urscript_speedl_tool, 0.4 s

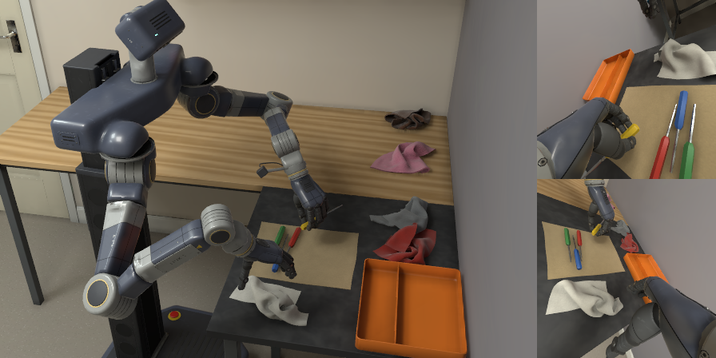R -24 976 1099, 0 100 0, 88 0 48, 96, tips 15 -12 123, 21 106 124, 4 106 125, -13 107 122, -28 104 102. L 97 1042 1400, 5 100 4, -56 0 83, 12, tips 16 -34 124, 21 -62 125, 4 -60 126, -12 -57 121, -28 -58 109. Base. Camera 1129, -1 54 84, 100 1 0

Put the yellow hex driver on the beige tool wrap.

speedl(in_tool([-0.001, -0.001, 0.000, 0.00, 0.00, 0.00]), a=5) # right
rq_move(0) # right
set_thumb([0.000, 0.000, 0.000]) # right
set_index([0.000, 0.000, 0.000]) # right
set_middle([0.000, 0.000, 0.000]) # right
set_ring([0.000, 0.000, 0.000]) # right
set_little([0.000, 0.000, 0.000]) # right
speedl(in_tool([0.090, -0.052, 0.016, -0.01, 0.00, -0.59]), a=5) # left
rq_move(253) # left
set_thumb([0.000, 0.000, 0.000]) # left
set_index([0.000, 0.000, 0.000]) # left
set_middle([0.000, 0.000, 0.000]) # left
set_ring([0.000, 0.000, 0.000]) # left
set_little([0.000, 0.000, 0.000]) # left
set_base([0.000, 0.000, 0.000])
